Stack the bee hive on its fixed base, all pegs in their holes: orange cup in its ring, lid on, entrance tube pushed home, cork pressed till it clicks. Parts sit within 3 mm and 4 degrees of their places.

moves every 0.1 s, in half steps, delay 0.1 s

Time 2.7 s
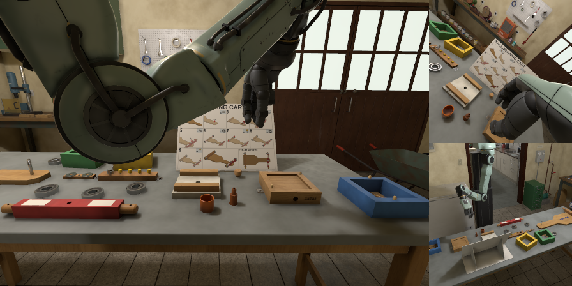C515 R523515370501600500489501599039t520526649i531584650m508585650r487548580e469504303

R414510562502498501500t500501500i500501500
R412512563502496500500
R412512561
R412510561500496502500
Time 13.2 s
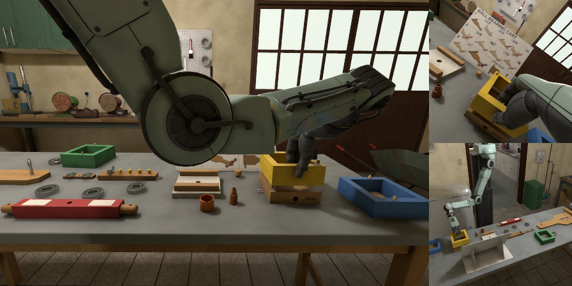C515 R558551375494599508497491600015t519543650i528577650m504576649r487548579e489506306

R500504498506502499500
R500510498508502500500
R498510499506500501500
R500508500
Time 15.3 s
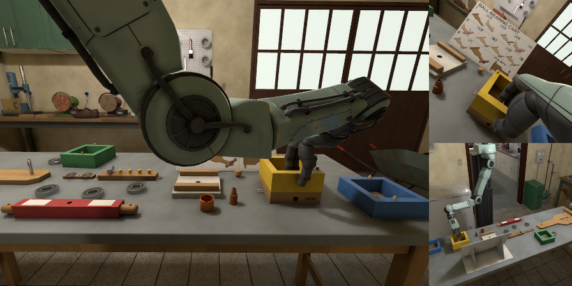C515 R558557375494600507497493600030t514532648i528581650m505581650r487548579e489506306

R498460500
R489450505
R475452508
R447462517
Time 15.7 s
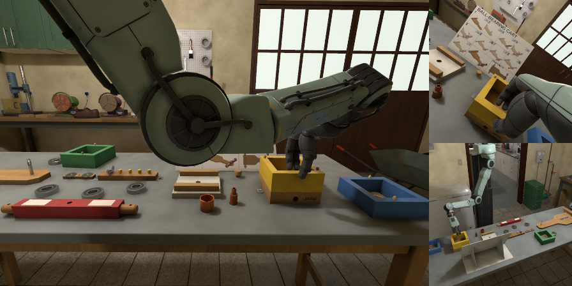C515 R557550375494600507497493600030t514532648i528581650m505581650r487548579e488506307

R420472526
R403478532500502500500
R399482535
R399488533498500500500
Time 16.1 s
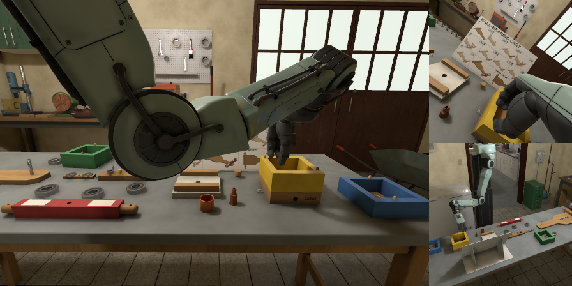C515 R542542380495600507498493600030t514532648i528581650m505581650r487548579e478511306

R399490533498500500500
R399492533
R397494533500502500500
R397494533
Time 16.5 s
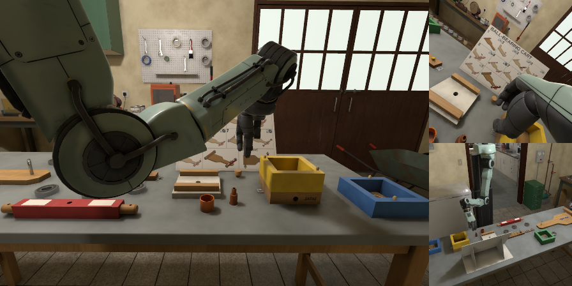C515 R519540387496600506499494600030t514532648i528581650m505581650r487548579e464515304

R397494533499502502500
R399496533
R401496534500500500500
R399498535500502500500
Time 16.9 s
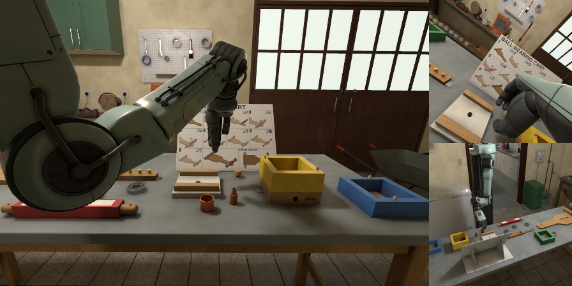C515 R496539395496600504501496600030t514532648i528581650m505581650r487548579e454518300

R397498533500502500500
R397498533
R399498533500500500500
R401500533500502500500
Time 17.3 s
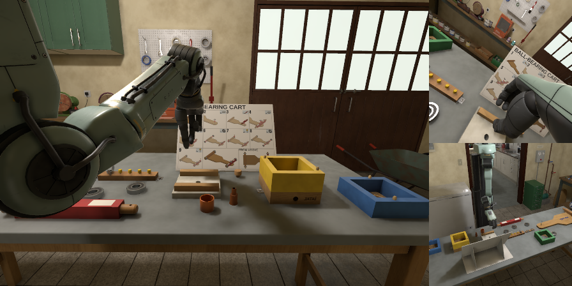C515 R473538402497600504502496600030t514532648i528581650m505581650r487548579e448518298

R399500533
R397500533
R397502533498502500500
R399502535
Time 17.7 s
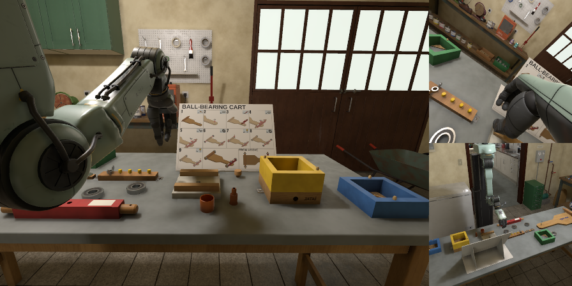C515 R450538410498600503503497600030t514532648i528581650m505581650r487548579e445518300

R399502535
R399502533500500500500
R399502533500502500500
R399504533
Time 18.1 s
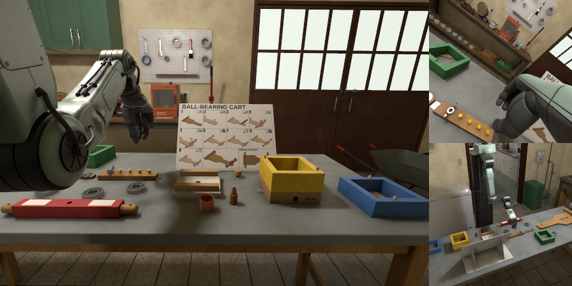C515 R428539417499600502505498600030t514532648i528581650m505581650r487548579e440517308

R399504533
R399504533498502500500
R399506533
R399508533
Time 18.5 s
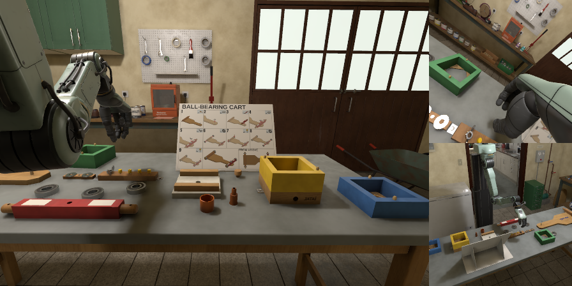C515 R405540425499600501506499600030t514532648i528581650m505581650r487548579e433514317

R399508533500500500500
R399510533500502500500
R401512533
R401516533
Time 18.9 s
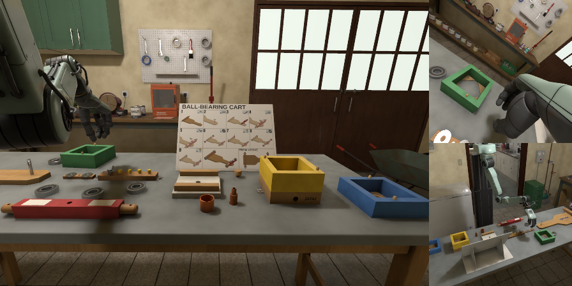C515 R382542432500600500507500600030t514532648i528581650m505581650r487548579e422508328

R403518532
R418526528500500500500
R435532522
R464534513
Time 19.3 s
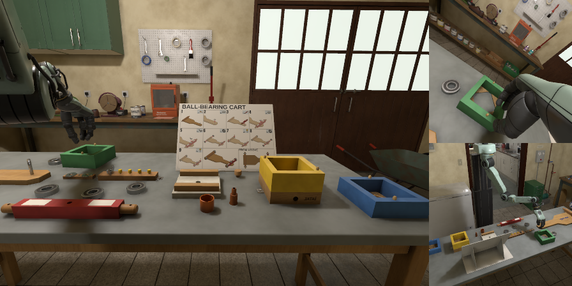C515 R361547439500600499508501600030t514532648i528581650m505581650r487548579e410499337

R489530505
R502520500
R504508499
hold
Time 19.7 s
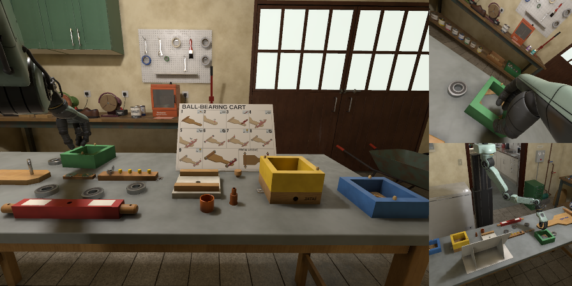C515 R356553440500600499508501600030t514532648i528581650m505581650r487548579e407497339

hold
hold
R502518501
R502536500
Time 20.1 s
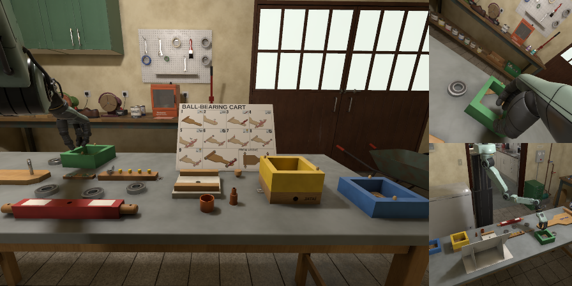C515 R356553440500600500508500600030t514532648i528581650m505581650r487548579e407497339

R500544500502502501500
R500544500
R500542500
R500534500
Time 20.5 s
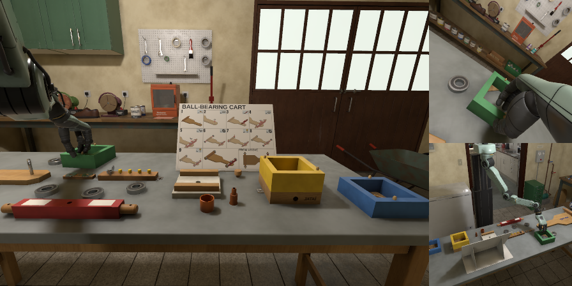C515 R356562440500600500509500600030t514532648i528581650m505581650r487548579e407497339

R500518500
hold
hold
Rt501509500i500495500m500494501
Rt501512500i500491498m500490497
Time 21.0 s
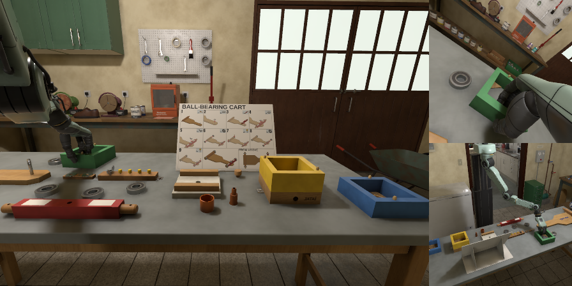C515 R356567440499600500509500600030t514532648i528581650m505581650r487548579e406497339

Rt501513500i500490498m500489496
Rt502514498i500490497m500489495
Rt504518496i500490497m500489495
Rt505522494i500490497
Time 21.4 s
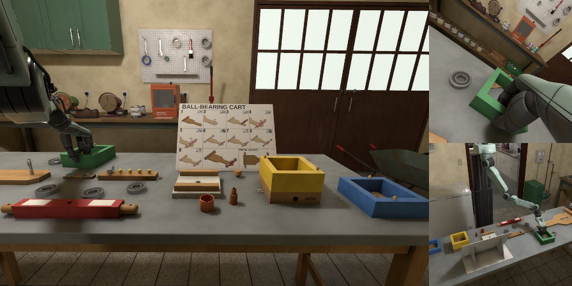C515 R356567440499600501509500600016t515540649i528574649m505574648r487548579e406497339

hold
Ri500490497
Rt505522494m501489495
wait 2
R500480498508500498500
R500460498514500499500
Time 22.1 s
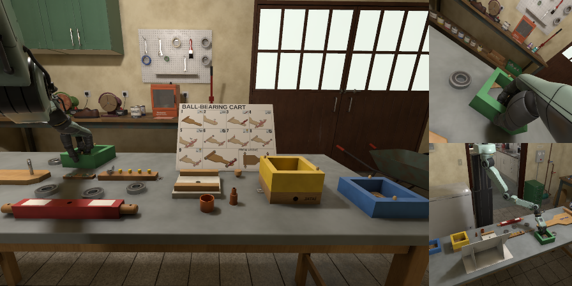C515 R356567440500600501508499600015t516541650i529575649m505574649r487548579e407497339

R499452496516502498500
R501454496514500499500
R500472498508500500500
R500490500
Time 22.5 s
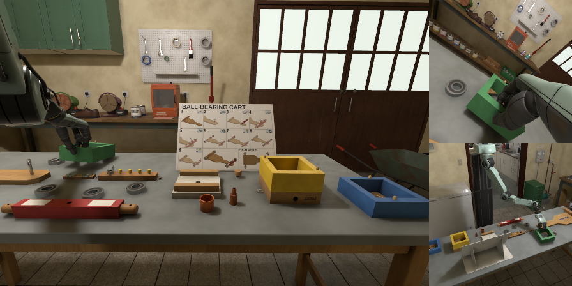C515 R356557440500599511509489599016t518540650i529575650m505575649r487548579e408501334

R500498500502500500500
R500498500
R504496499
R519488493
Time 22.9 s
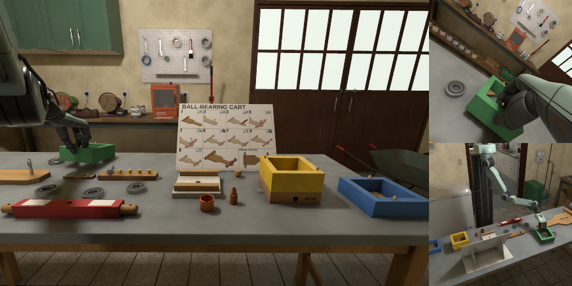C515 R356557440500599511509489599016t518540650i529575650m505575649r487548579e409501333

R539480484502502500500
R562470475504506499500
R580464466506510501500
R589464460506516501500
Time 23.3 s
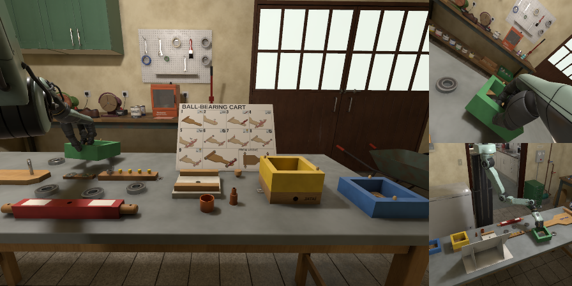C515 R366552436501599513512487598016t518540650i529575650m505575649r487548579e414506329

R593466459506520501500
R593466461508524500500
R593466461510524500500
R594466463510524498500
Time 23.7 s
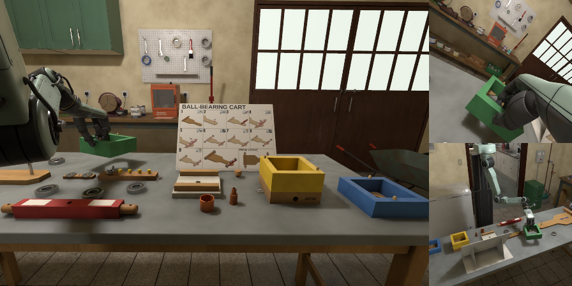C515 R387545428501598518527482595016t518540650i529575650m505575649r487548579e424513317

R594468463510524500500
R594468463510524500500
R596470464510526498500
R595470466510526498500
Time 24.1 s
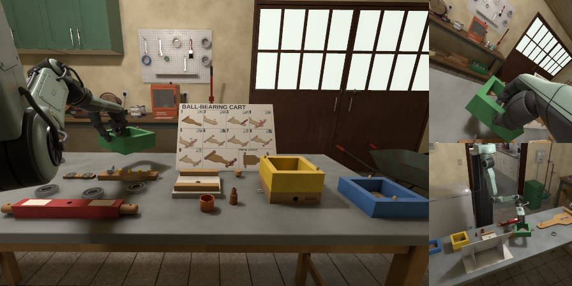C515 R408538420504597525544476587016t519540650i529575650m505574649r487548579e433517306

R595472466510524498500
R597472466510524498500
R597472468508526498500
R598472470505526497500
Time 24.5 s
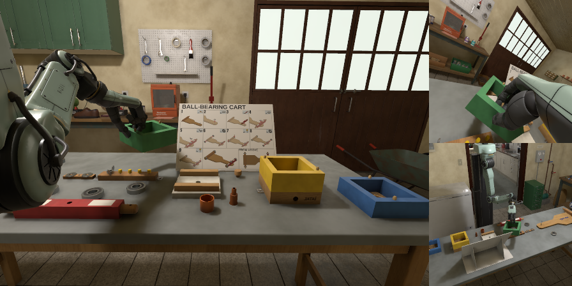C515 R429532412509595530559471575016t519540650i529575650m505574649r487548579e439519296

R598474472505524495500
R599476474503526495500
R599476474501526496500
R599476474499526496500
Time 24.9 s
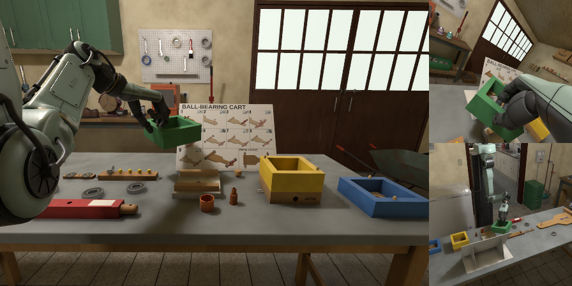C515 R451526406516594529572468562016t519540650i529575650m505574649r487548579e441519292

R599478476499526496500
R600480478497526497500
R602480479495526497500
R602480481494526499500
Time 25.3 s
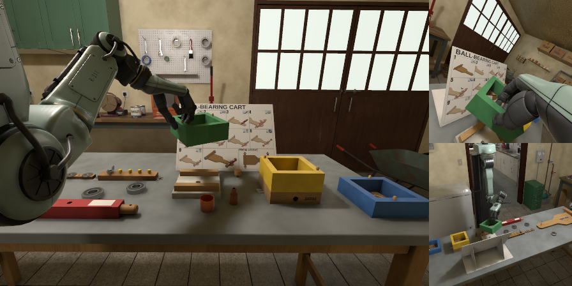C515 R474522401521595523582469549016t519540650i529575650m505574649r487548579e442519293

R603482483494526499500
R603486485493528498500
R603488485493528498500
R604492487493526498500
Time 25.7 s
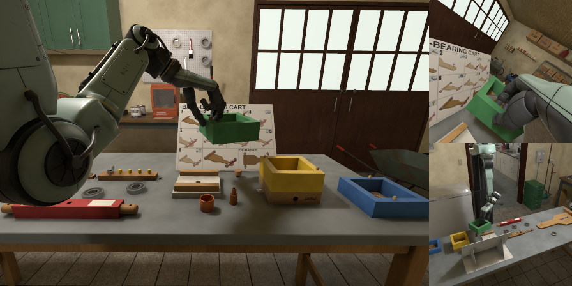C515 R497519397524596514591473533016t519540650i529575650m505574649r487548579e445518301

R606496486492526500500
R606500488494526499500
R605504491494524499500
R603514493494522499500
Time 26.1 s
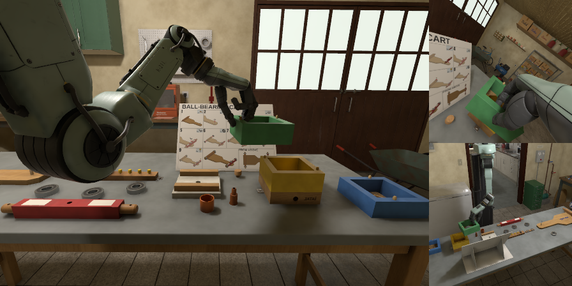C515 R520519394523597504596476516016t519540650i529575650m505574649r487548579e451516312

R599526494495518497500
R583544494497512497500
R561556495
R532550496501502496500
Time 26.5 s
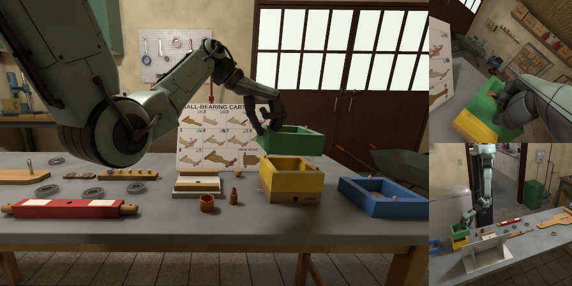C515 R540528392522597498597478506016t519540650i529575650m505575649r487548579e459513318

R510536498
R500522500
R500510500
hold
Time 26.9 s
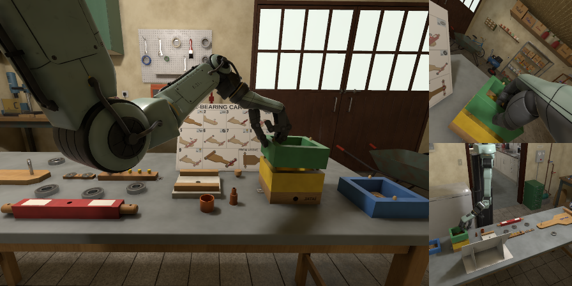C515 R542535392523597498597477505016t519540650i529575650m505574649r487548579e459513316

hold
hold
hold
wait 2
R497498503499502496500
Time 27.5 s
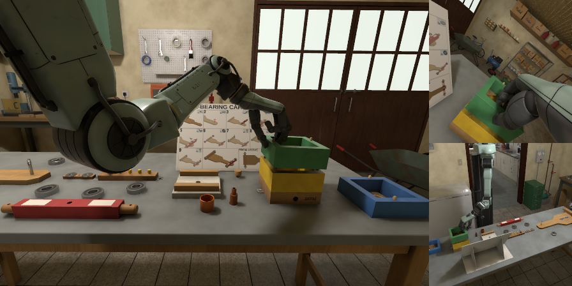C515 R543535392524597498597476505016t519540650i529575650m505575649r487548579e459514316

R495498505500502492500
R495502503
R498508500
R500510500500500500500
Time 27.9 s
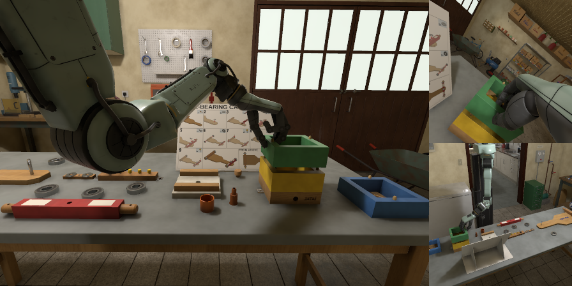C515 R542536393527596498596474505016t519540650i529575650m505575649r487548579e458514316

R502510500500500502500
R502510500501500506500
R500508500499500506500
R498504500499500504500
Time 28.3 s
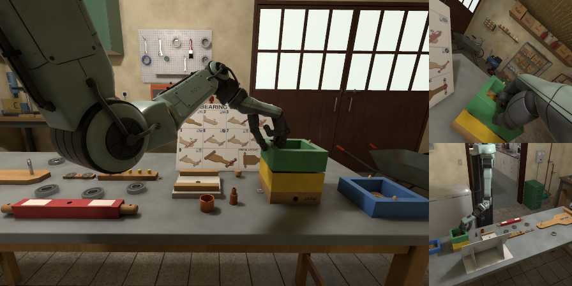C515 R542539393524597498597477505016t518540650i529575650m505575649r487548579e459514316

R498500500
hold
hold
Rt498490499i500505499m500506499
Rt499492499
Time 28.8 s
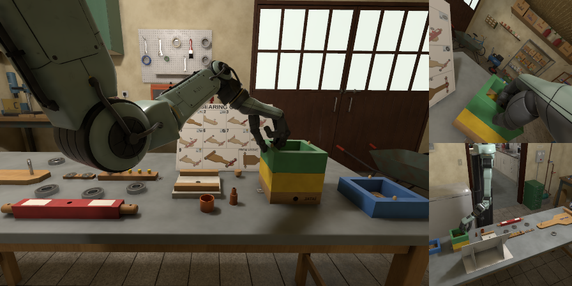C515 R542539393521598498598479505016t518540650i529575649m505574648r487548579e460513316

Rt500493498i500505499m501506499
R498502500t499488499i500506501m500506501
R500502500t498495499i499502501m500502501
Rt498499500i499500501m500500502
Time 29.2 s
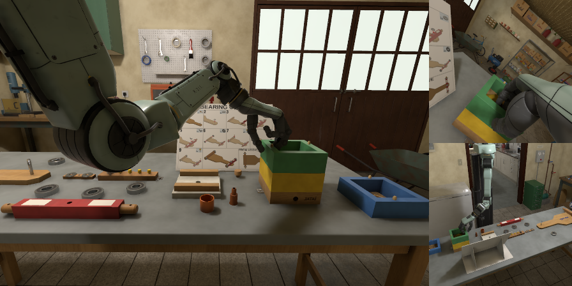C515 R542539393522598498598478505034t517529649i529582649m505582648r487548579e459513316

Rt499504500i499498501
Rt500504500
hold
Ri499500500
hold
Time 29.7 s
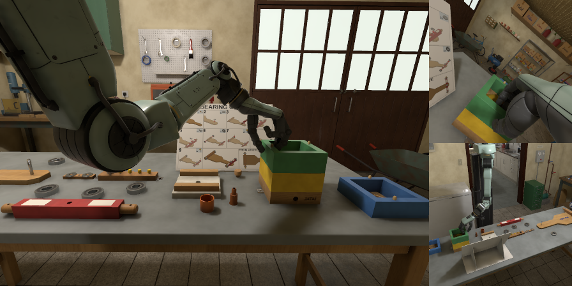C515 R542539393522598498598478505031t516531649i527581650m505581649r487548579e459513316

hold
R500482498
R500460498
R508446498500500502500
R519442495
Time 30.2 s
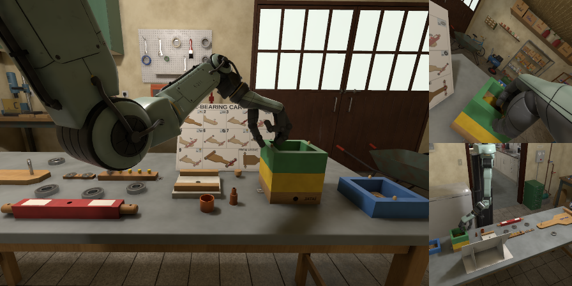C515 R542533392522598498598479505031t516532648i527581650m505581649r487548579e460513317

R549448488503500503500
R576462481506500507500
R593478475508500508500
R601490473508500508500
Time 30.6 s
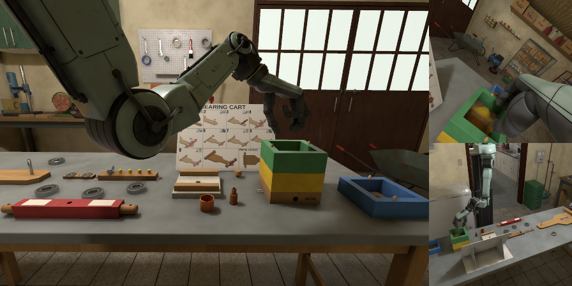C515 R555524390517598501598483504030t516532648i527581650m505581649r487548579e467510321

R601500473508502508500
R599508474508502508500
R599518474508500506500
R599526474510500506500
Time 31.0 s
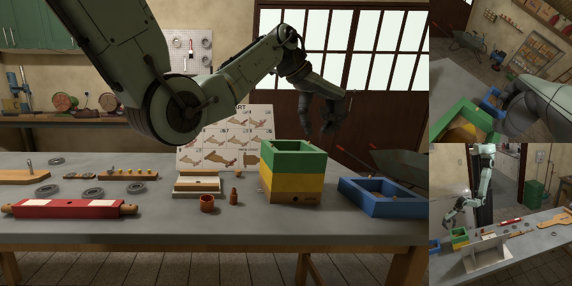C515 R577524384510599507599490503030t516532648i527581650m505581649r487548579e480505322

R595536475510502508500
R589546476510502508500
R579560479510502506500
R568572481508502506500
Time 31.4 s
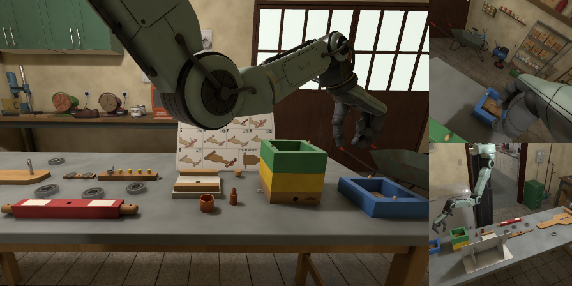C515 R597533379503599513600497502030t516532648i527581650m505581649r487548579e494499321

R548582486507502504500
R529584491
R512568497504500499500
R502544500
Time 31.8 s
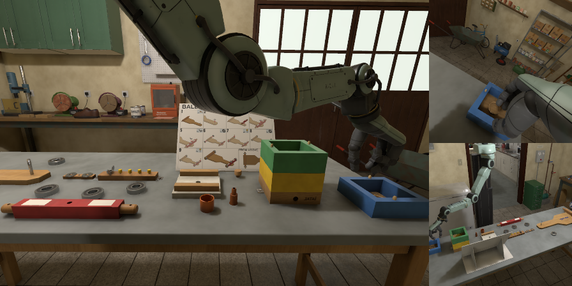C515 R607551376499599517600501501030t516532648i527581650m505581649r487548579e502494320

R498524500
R496512501500502498500
R498504500
hold
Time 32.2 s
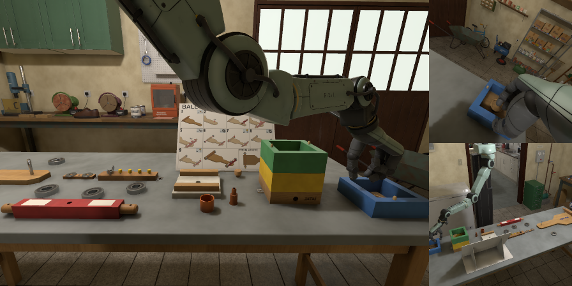C515 R607555377500598518600500501030t516532648i527581650m505581649r487548579e502493320

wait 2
R498518500
R498536500
R498546500
R498546500
